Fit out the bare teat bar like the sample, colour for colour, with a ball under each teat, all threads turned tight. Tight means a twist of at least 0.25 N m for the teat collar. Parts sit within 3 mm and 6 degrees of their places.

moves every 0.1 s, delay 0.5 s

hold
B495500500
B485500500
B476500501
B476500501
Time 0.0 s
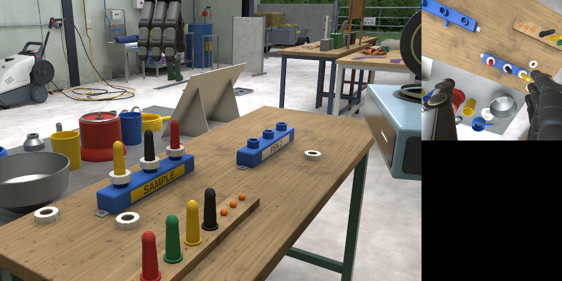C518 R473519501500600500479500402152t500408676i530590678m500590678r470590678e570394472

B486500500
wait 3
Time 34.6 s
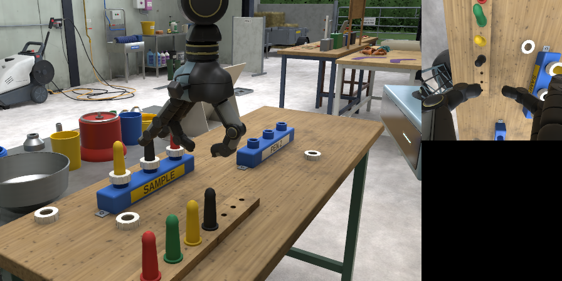C518 R493563433500600500414500551038t500468658i530622659m500529660r470622659e559399447

R480503450e482513480
R483506456e482513482
R485509463e482514483
R489514473
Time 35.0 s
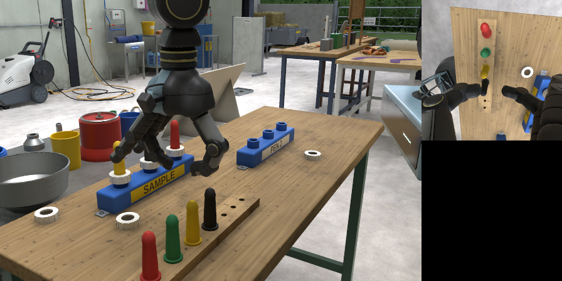C518 R485563411500600500413500550038t500468658i530622659m500529660r470622659e552403437

R493517482
R497516492
R499511497
R500506500
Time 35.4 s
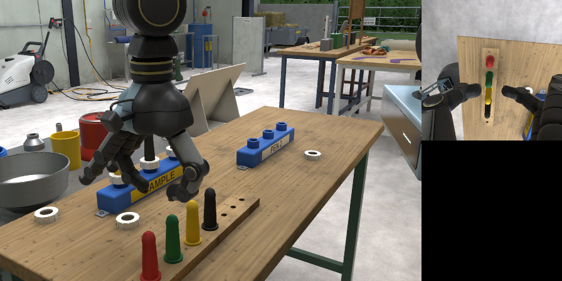C518 R478565392500600500413500550038t500468658i530622659m500529660r470622659e544409429

hold
hold
hold
hold
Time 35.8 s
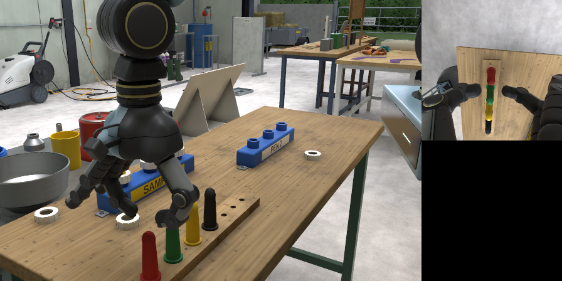C518 R476571387500600500413500550038t500468658i530622659m500529660r470622659e539413425

R500506500
R501513500
R501522500
R500528500
R500530500
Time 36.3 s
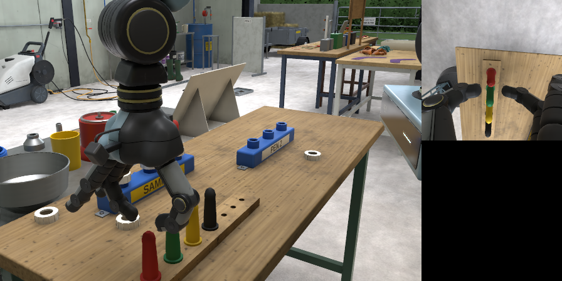C518 R476572387500600500413500550038t500468658i530622659m500529660r470622659e539413425

R500528500
R501522500
R501516500
R500509500
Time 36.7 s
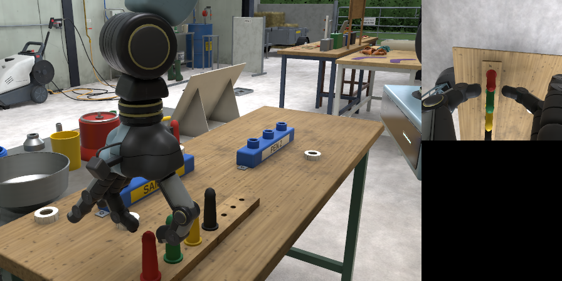C518 R476578387500600500413500550038t500468658i530622659m500529660r470622659e536416424

R500506501
hold
hold
hold
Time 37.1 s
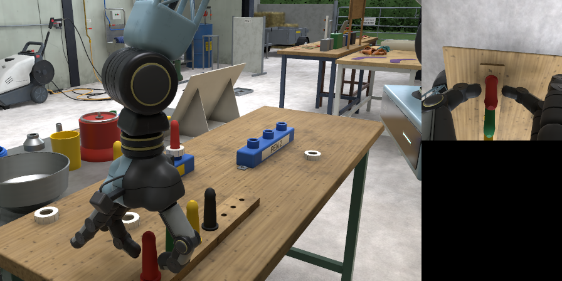C518 R476590387500600500413500550038t500468658i530622659m500529660r470622659e529423420

Rt500502500i500503498m500498500r500503498
R500500500t500506500m500494500
Rt500509500m500491500
Rt500511500m500489500
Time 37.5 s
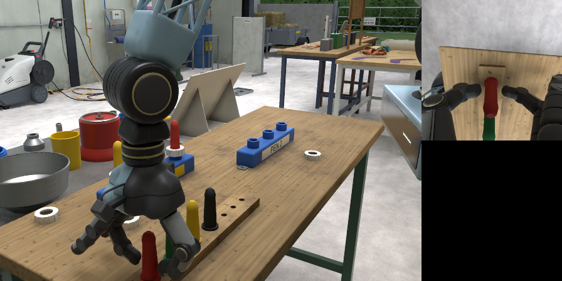C518 R476591388500600500413500550038t500468658i530622659m500529660r470622659e528424420

Rt500510500m500495500
Rt500501500
Rt500497498i500499501m500496497r500499501
Rt500498497i500493506m500491495r500493506
R500499500t500502497m500489495
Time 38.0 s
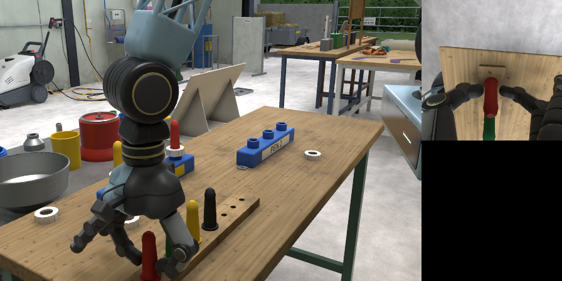C518 R476591387500600500413500550023t500475658i530624657m500521660r470624657e528424419

R500495500i500492506m500492497r500492506
R500490500t500507498i500492506m500492498r500492506
R500483500i500492506r500492506
R501475500i500492505m500492497r500492505
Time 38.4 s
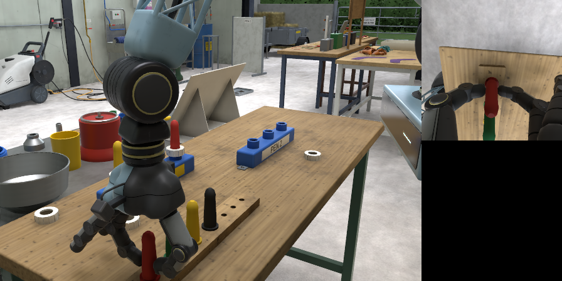C518 R476591387500600500413500550020t500475658i530623658m500519659r470623658e528424419

R500466500t500506498i500492505m500491496r500492505
R500459501t500506498i500492505r500492505
R501458504i500492505m500491496r500492505
R504461508i500492505r500492505e524479515
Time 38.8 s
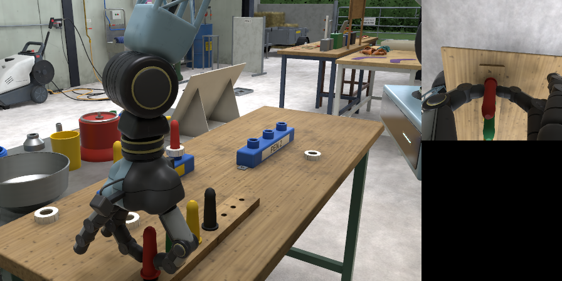C518 R476587387500600500413500550017t500476657i530613666m500517660r470613666e531422420

R509470520e522481519
R514479533e522482522
R520489545e520484523
R523495550e519486524
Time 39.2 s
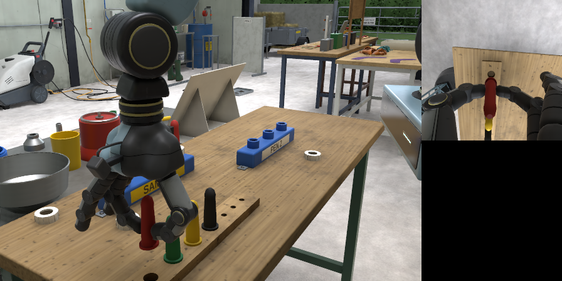C518 R476572388500600499413500550015t500477657i530604672m500516660r470604672e540413424

R524499552e518488524
R523500552
R524500553
R524500553
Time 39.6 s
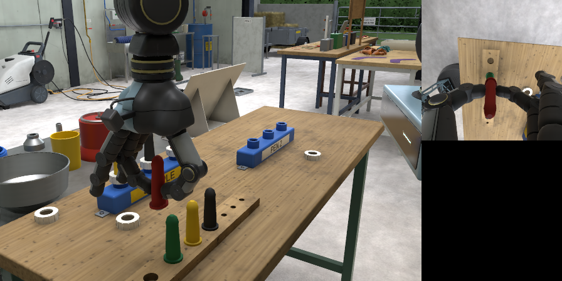C518 R482563400500600499413500550015t500478657i530598675m500516660r470598675e549405433

R524500553
R523500552
R523499552
R524499552
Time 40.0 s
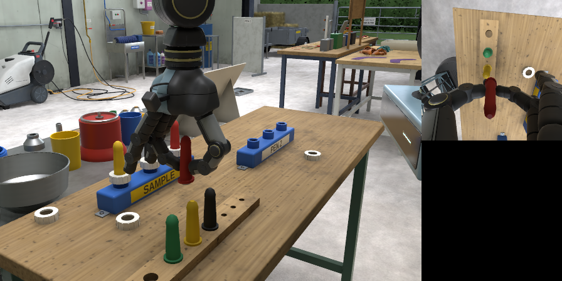C518 R491563421500600499413500550015t500478657i530598675m500516660r470598675e556400443

R524500553501501500500
R524500553
R524500552
R524500552
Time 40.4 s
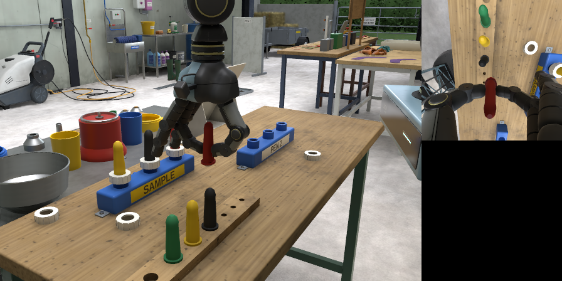C518 R500563443500600499413500550015t500478657i530598675m500516660r470598675e563397452

R523500552
R523500553
R524500553
R524499552
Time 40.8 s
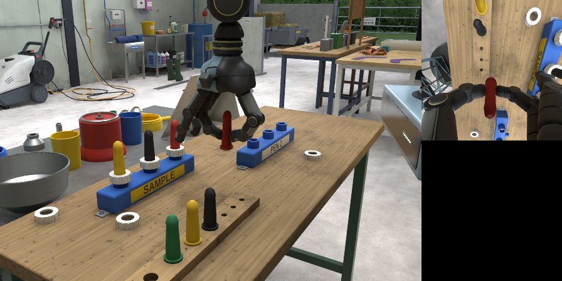C518 R509563465499600499414500550015t500478657i530598675m500516660r470598675e570395460

R524499552
R523500552501501499500
R524501553
R523500553e511504524
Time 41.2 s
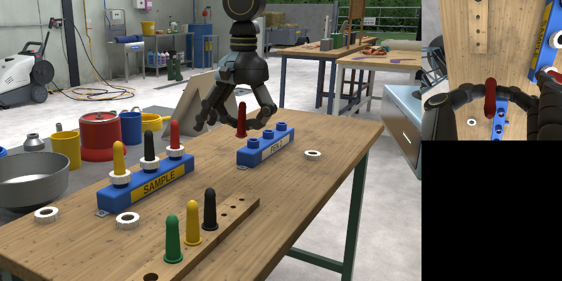C518 R518563487499600499414500550015t500478657i530598675m500516660r470598675e575395468

R524499552
R524500552
R523500552
R523500552
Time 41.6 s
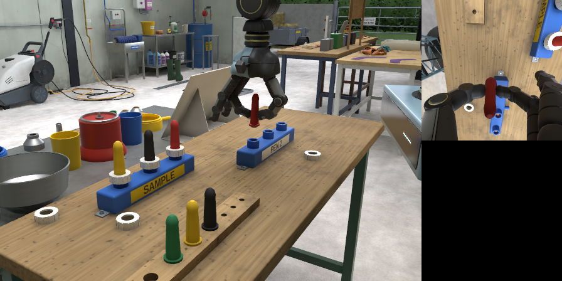C518 R527563508500600499414500551015t500478657i530598675m500516660r470598675e579396476

R524500552
R523500552
R523500551
R522502549
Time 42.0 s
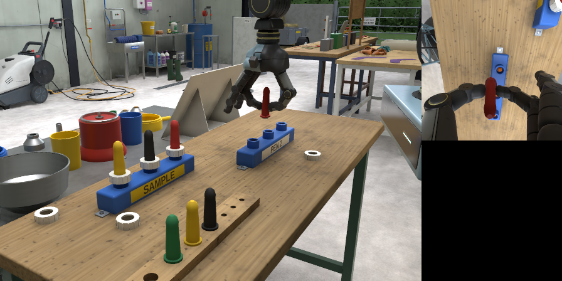C518 R536563530500600500414500551015t500478657i530598675m500516660r470598675e584398487

R520506544
R517511536
R511516525
R507518515
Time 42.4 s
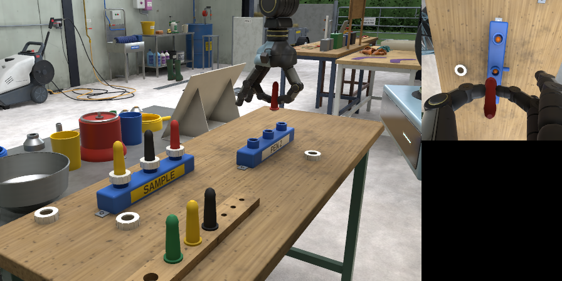C518 R545563551500600499414500551015t500478657i530598675m500516660r470598675e587401497

R502517507
R501512502
R500506499
hold
